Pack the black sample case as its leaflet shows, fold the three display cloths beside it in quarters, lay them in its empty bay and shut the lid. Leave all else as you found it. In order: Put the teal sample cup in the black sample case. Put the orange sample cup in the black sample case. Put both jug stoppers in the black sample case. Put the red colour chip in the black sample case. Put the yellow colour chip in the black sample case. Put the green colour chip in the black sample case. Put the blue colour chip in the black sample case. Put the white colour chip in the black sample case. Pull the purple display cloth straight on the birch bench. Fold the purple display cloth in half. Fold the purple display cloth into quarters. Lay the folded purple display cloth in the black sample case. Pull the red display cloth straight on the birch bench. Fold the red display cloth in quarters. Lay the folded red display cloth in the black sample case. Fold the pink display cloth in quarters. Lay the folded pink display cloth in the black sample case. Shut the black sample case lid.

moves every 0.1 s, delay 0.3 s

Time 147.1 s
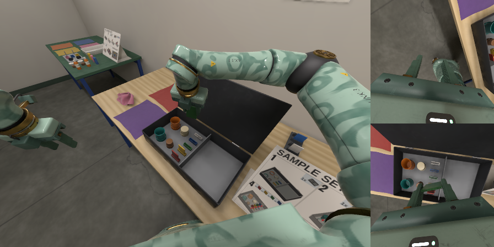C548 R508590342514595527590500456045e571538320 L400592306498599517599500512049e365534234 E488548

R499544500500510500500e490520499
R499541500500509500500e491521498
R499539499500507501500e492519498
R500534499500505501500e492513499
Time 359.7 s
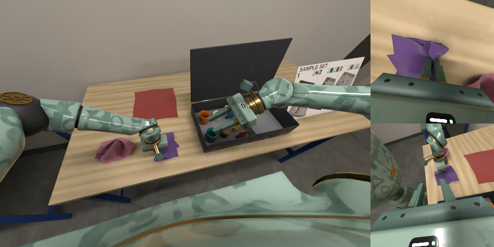C555 R524591311415550482479500598040e628543283 L468650310500600500402500479007e414550290 E486555

L499477499
L500475499500499500500
L500474499500498500500
L500472499500496500500
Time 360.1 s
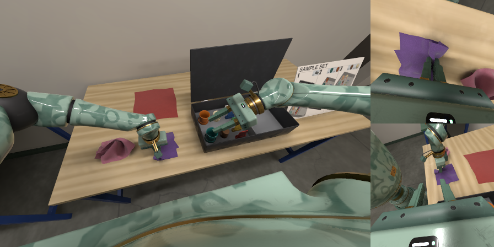C555 R524591311415550482479500598040e628543283 L468642310500600500402500478007e412543290 E486555

L500470499499495500500
L501468499499494500500
L501468498500494500500
L500469498500493500500
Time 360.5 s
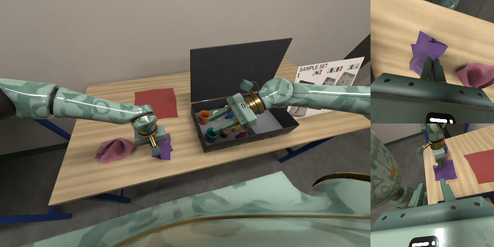C555 R524591311415550482479500598040e628543283 L468630310500600500403500474007e410535289 E486555

L500469498500491500500
L500472498500490500500
L501475498499489500500
L501477499499487500500
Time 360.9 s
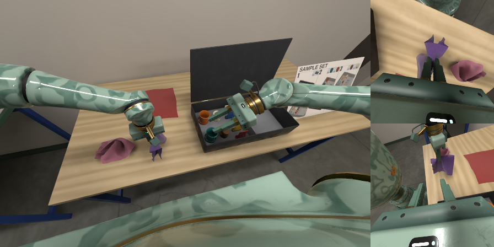C555 R524591311415550482479500598040e628543283 L468616309500600500406500465007e407526287 E486555

L500479499500485500500
L500481499500485500500
L500482498500485500500
L500482498500484500500
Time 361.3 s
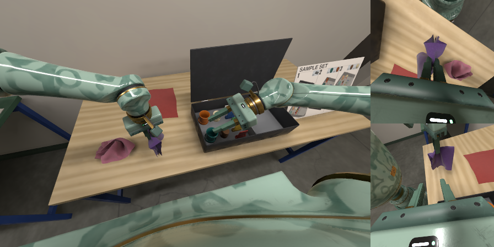C555 R524591311415550482479500598040e628543283 L468606309500600500414500448007e406521285 E486555

L500481499500484500500
L501482499500484500500
L501482499500484500500
L500482498500484500500
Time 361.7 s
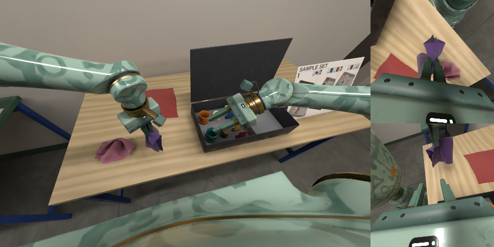C555 R524591311415550482479500598040e628543283 L468598308500600500429500429007e404517283 E486555

L500482498500485500500
L500482499500485500500
L500482499500484500500
L500482499500484500500
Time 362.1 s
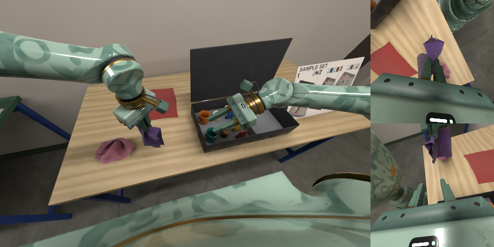C555 R524591311415550482479500598040e628543283 L468590308500600500448500415007e403514281 E486555

L501481498500485500500
L501481498500485500500
L500482499500484500500
L500484499500485500490
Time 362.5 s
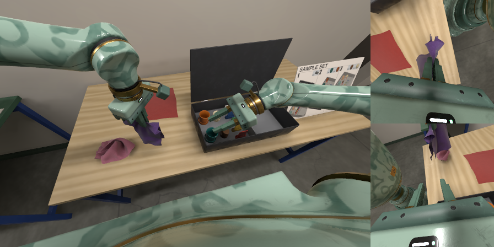C555 R524591311415550482479500598040e628543283 L468582307500600500469500405004e403510280 E486555

L500485499500487500500
L500487499500489500500
L500490499499491500500
L500493499499494500500
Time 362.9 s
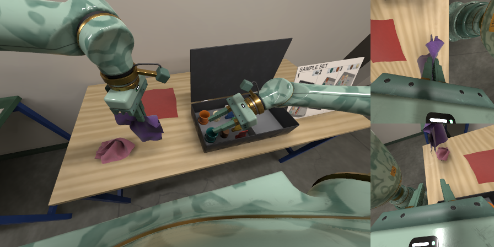C555 R524591311415550482479500598040e628543283 L469575307500600500492500400004e403507278 E486555

L500496500500497500500
L500498500
hold
L500499499
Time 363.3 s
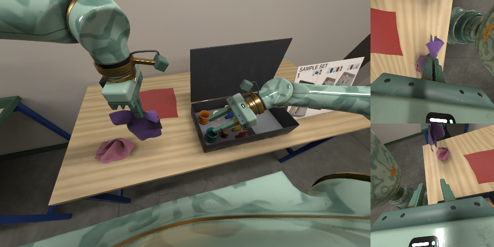C555 R524591311415550482479500598040e628543283 L469571307500600499503499400004e403505277 E486555

hold
hold
hold
hold
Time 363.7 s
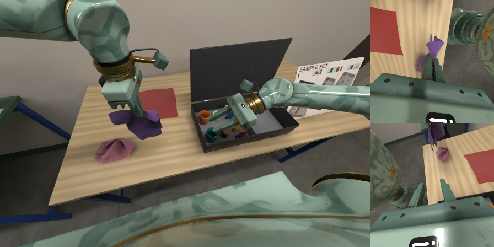C555 R524591311415550482479500598040e628543283 L469570306500600500504500400004e403505277 E486555

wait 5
R499499500500500501520 L500500500500499500500
hold
R497499500499500502500 L499499499501499499500
R496499500499500503500 L499498499501499498500
R495499500499500504500 L499497499500499497500
R493498500499500505500 L499498499500499497500
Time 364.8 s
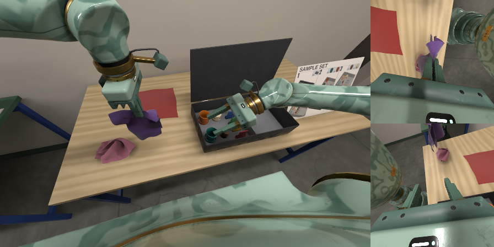C555 R523591311415549482479500598060e628544283 L468570306501600500505500400004e402505277 E486555

R492497499499500506500 L498497499501498496500
R491497500499500506500 L498497499501498496500
R490497500499500507500 L498497498500498495500
R489497500498500508500 L498496499500497495500
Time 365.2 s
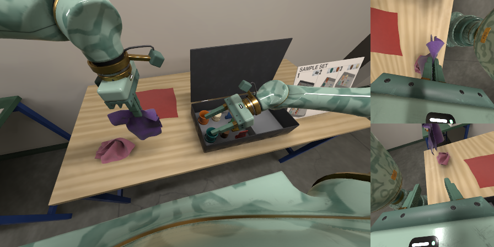C555 R520590311411542481479500598060e627545284 L468569306505600501507501400004e399506275 E486555

R489497500498500508500 L497496499501497495500
R489497501498500508500 L497496499501497495500
R489497501499500509500 L498496499501497495500
R490497500498501509500e495506506 L498496499501498495500
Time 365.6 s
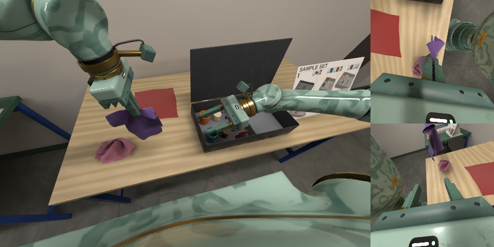C555 R516589311407532480479501598060e625548287 L467568306513599502510501401004e395508273 E486555

R490497500498501508500e494507506 L497496499500498495500
R489497501498500508500 L497496499500497495500
R489497500498500508500 L498497499501497495500
R490497501499500508500 L498497499501497495500
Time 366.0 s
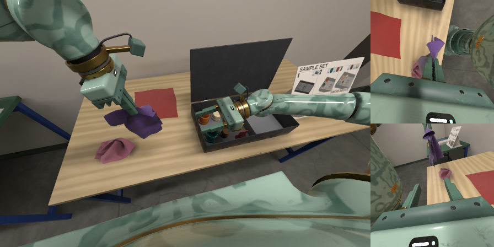C555 R511588312404519480479500598060e623552290 L466566306520598504514501401004e390510270 E486555

R491496500499500508500 L498496499501498495500
R491496501498501507500 L498496499501498495500
R492497500498501506500 L498497499500498496500
R494498500499500505500 L498497499500498497500
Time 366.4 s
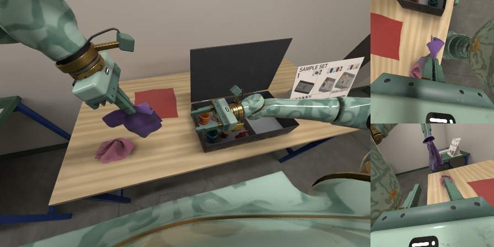C555 R507587312403507479479500598060e620557292 L465565306527596506518501402004e386513267 E486555

R495499500500500505500 L499498500500499497500
R496499500500500504500 L499498499500499498500
R497499499499500502500 L499498499500499499500
R498498500499500501500 L500499499501499499500
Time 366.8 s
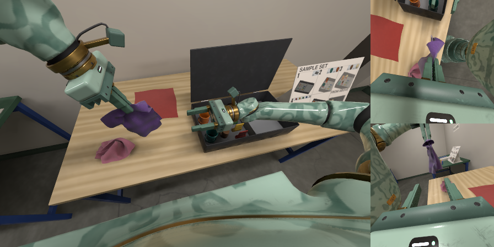C555 R504586313402499479479500598060e618561293 L464564306532595507520500402004e384515265 E486555

R499499500
L500499500
L500499500
hold
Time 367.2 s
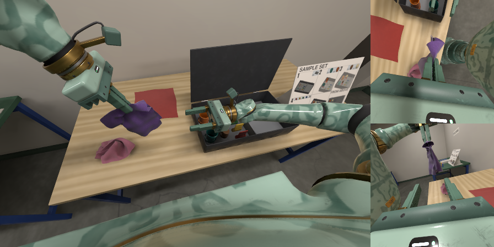C555 R503585313402496479479500598060e617562293 L464564305533594508522501402004e383515264 E486555

hold
hold
hold
hold
hold
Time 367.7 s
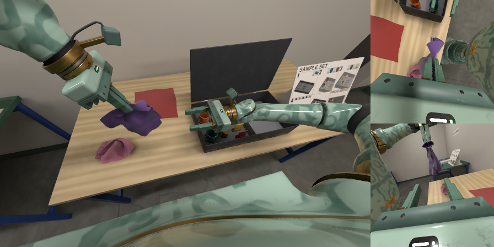C555 R503585313402497479479500598060e617562293 L464564305533594508522501402004e383515264 E486555

hold
hold
hold
hold
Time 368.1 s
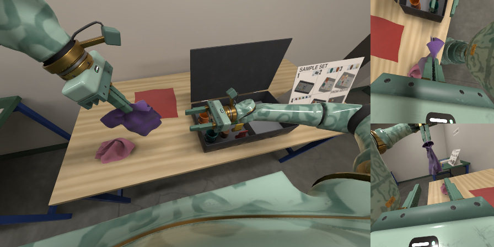C555 R503585313402497479479500598060e617562293 L464564305533594508522500402004e383515264 E486555

R499501500500499501500
R498502502500497501500
R496504504500495501500
R494506506499493502500
R493508508499492503500
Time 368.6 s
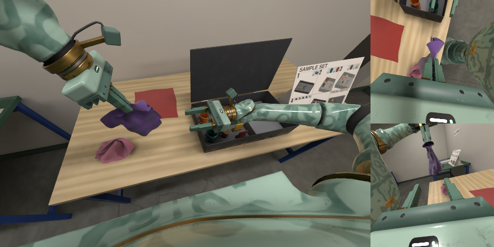C555 R503586313403496477477500597060e616563294 L464564306533594508522501402004e383515264 E486555

R492509509499491503500
R492509509499490503500
R492509509499490503500
R492508508499492503500
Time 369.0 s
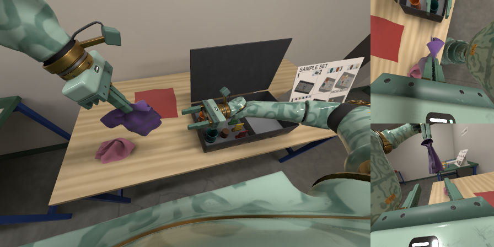C555 R500589317406491466466500594060e608567300 L464564305533594508522501402004e383515264 E486555

R493507507500493502500
R495504504500495502500
R497502502500497501500
R499501501
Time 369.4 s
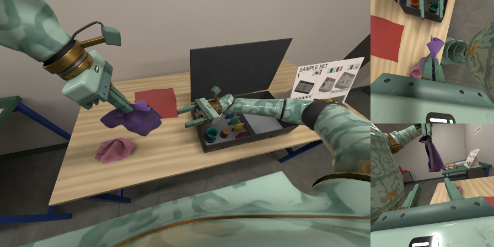C555 R497593320412487454454500589060e598571305 L464564305533594508522501402004e383515264 E486555

hold
R500500500500500500500
hold
hold
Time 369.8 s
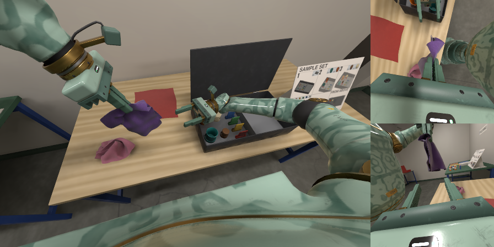C555 R496594321414486452451499587060e595572307 L464564305533594508522500402004e383515264 E486555

R499499498500501499476e502496502
R497497496501501498500
R495495494502502496500
R492494492502503495500
R490493489503504493500
R489492488504504492500
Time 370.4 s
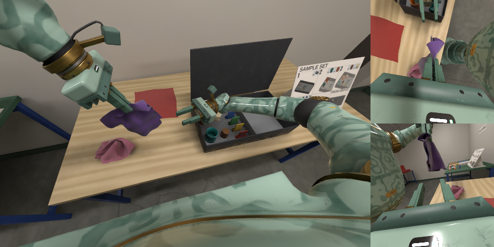C555 R495593320413488453452500588036e597569307 L464563305533594508522500402004e383515264 E486555

R489491488504504492500
R488492488504504493500
R488493489503504494500
R488496490502503495500
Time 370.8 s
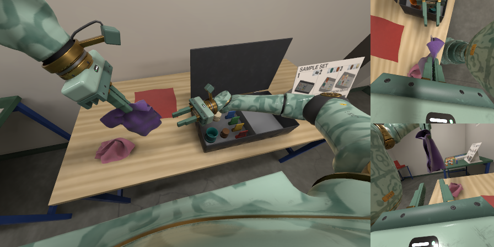C555 R491590316410500457457500590036e600565307 L464563305533594508522500402004e383515264 E486555

R488497492501502497500
R488499493501501498500
R488500494
R488501494
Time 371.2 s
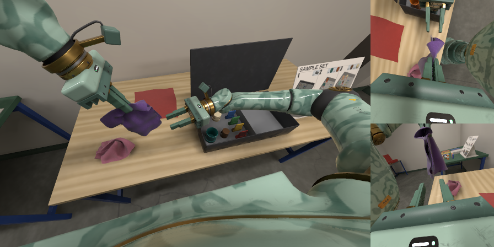C555 R485587311408509462462500592036e600562308 L464563305533594508522500402004e383515264 E486555

R489501495
R491501495
R493501497
R496500498
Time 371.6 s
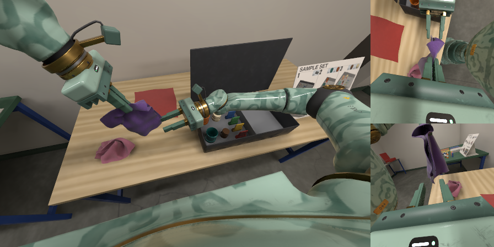C555 R480588309408510463463500593036e597563310 L464563305533594508522500402004e383515264 E486555

hold
hold
hold
R498499499
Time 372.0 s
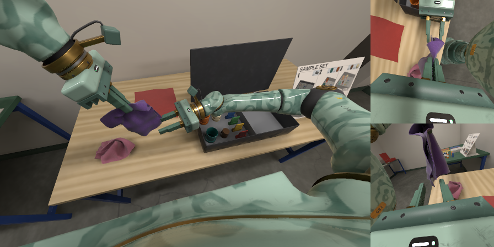C555 R477588308408510463463500593036e595564310 L464563305533594508522500402004e383515264 E486555

R497498498
hold
hold
hold
R500500500500500500464
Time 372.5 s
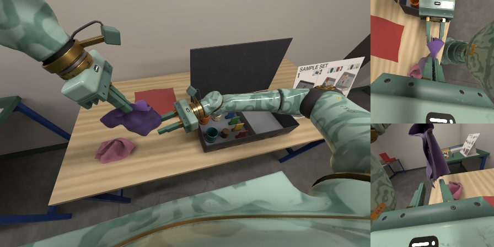C555 R477588308408510463463500593036e595564311 L464563305533594508522500402004e383515264 E486555

hold
hold
hold
hold
hold
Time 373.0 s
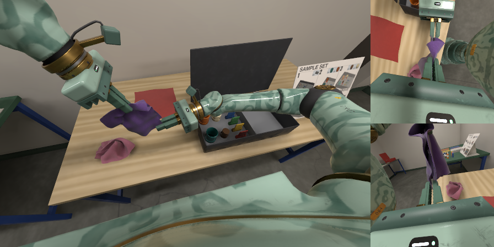C555 R476588308408510463463500593002e595564311 L464563305533594508522500402004e383515264 E486555

L500500500500500500536
hold
L500499499
L500499499
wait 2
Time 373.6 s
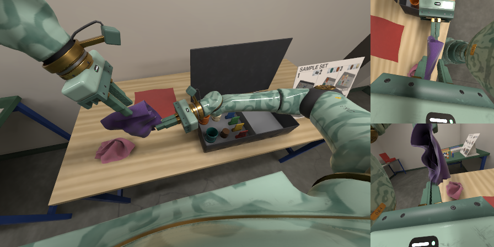C555 R476588308408510463463500593002e595564311 L464564306533594508522500402040e383515264 E486555

L499498499
hold
R500499499 L499497499500501500500
L497496499
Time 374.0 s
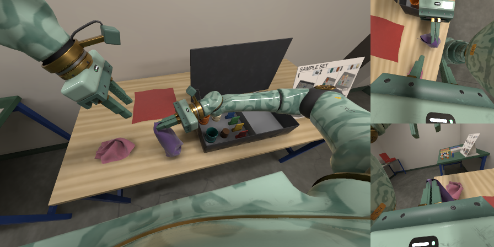C555 R476588308408510463463500593002e595564311 L464563305533594508522500402040e383515264 E486555

R501498500501500499500 L495494499500500499500
R501496500501500498500 L492491498500500498500
R501495500501501497500 L489489497500500497500
R502494500502501496500 L486487496501500496500
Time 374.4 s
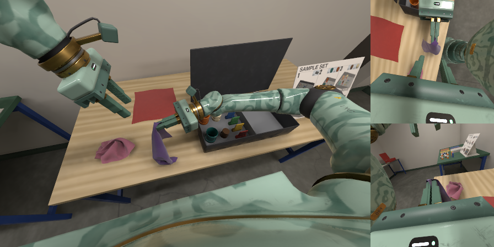C555 R476588307408511463463500593002e595563311 L463562305534594507521500402040e382515262 E486555

R502493501502501494500 L483487496501500496500
R502490501503502492500e501471507 L481489495501500495500
R502489501504502491500e501463508 L479493495501500494500
R503487501504502489500 L478497494501500493500
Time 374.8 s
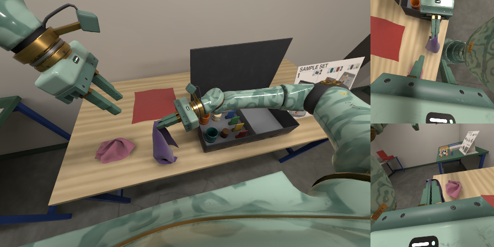C555 R477585308408516464464500593002e596557312 L457557304538592508521500402040e377516256 E486555

R503486501504502488500 L477501494501500493500
R503485502505502486500 L476504494502500492500
R503484503505502485500 L475507494502500492500
R503484502505502485500 L475508494501500492500
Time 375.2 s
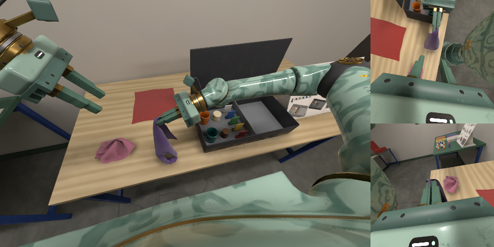C555 R478581308410531468467500594002e595540315 L448555302547588510521500402040e371521245 E486555

R504484502505502485500 L475509494501500492500
R505483503505502485500 L476509494502500492500
R504483503505502485500 L477509495502500492500
R503484502505501484500 L479511495502500492500
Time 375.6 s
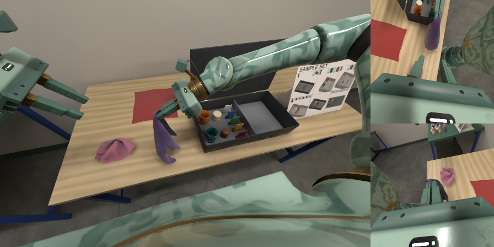C555 R480574309418551474470501595002e590515315 L437558300557581512521500402040e366528233 E486555

R502484502505502484500 L482514495502500492500
R502484502505502485500 L486516497502500491500
R501486501505502485500 L491519498502500491500
R499487500504501485500 L495522498502500491500
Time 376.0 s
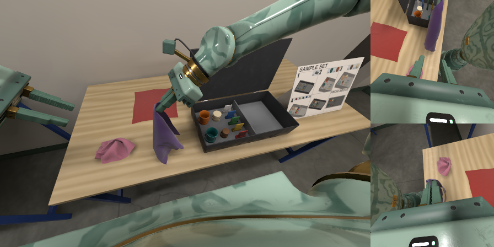C555 R481567310432570480472501596002e580493307 L428563298567573514521500402040e364534222 E486555

R498487500504501484500 L496524499502500491500
R497487500504501484500e474482485 L498525499502500491500
R498487500504501485500e478489489 L499525499502499492500
R498487501504501485500e478491490 L500525500502499492500
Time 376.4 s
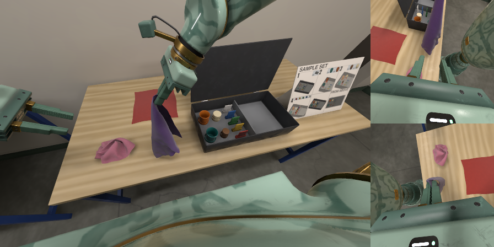C555 R481562311449585486475500597002e568480298 L424571297576562516521500402040e364537218 E486555

R498487501504501485500e476492491 L500525499502500491500
R498487500504501485500e476494492 L499525499502500491500
R498488500503501485500e477496493 L499524499502500491500
R498488500503501486500e478499495 L500523499501500492500
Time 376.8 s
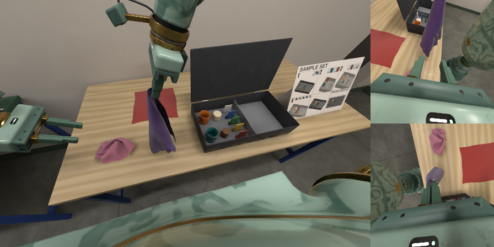C555 R480556311470595493476500597002e559475294 L424582297584551518521500402040e364540217 E486555

R499489500503501489500e481500496 L500519500501500493500
R500492500503501491500e485500497 L500515500501500495500
R500494499502500493500e488501498 L500511499501500496500
R500496499501500495500e492502501 L500507499
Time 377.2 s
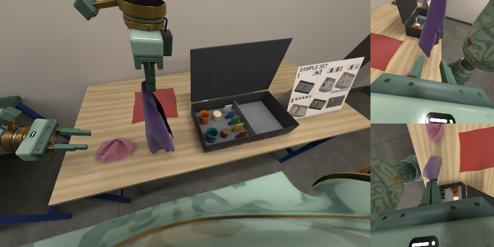C555 R480551311490599497478500598002e550474291 L423593297590540519521500402040e364544220 E486555

L501504500
R500499500
L500500500500500500500
L500499499
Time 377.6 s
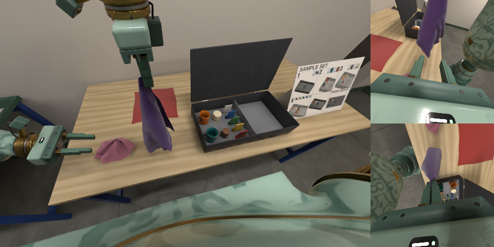C555 R479548311500600500478500598002e546475291 L423597297592535519521500402040e364546221 E486555

hold
hold
hold
hold
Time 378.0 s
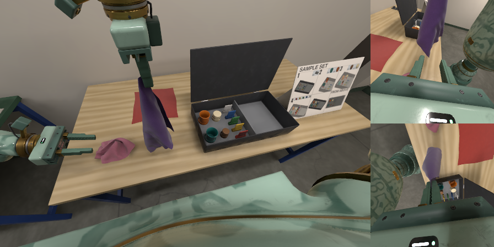C555 R479549311500600500478500598002e546475291 L423597297592535519521500402040e364546221 E486555

hold
hold
hold
hold
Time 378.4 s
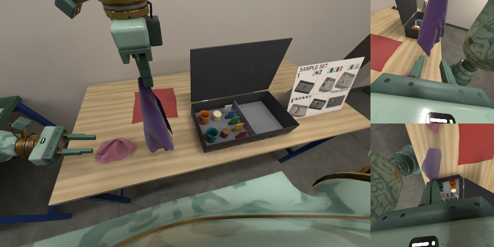C555 R479548311500600500478500598002e546475291 L423597297592535519521500402040e364546221 E486555

hold
hold
hold
hold
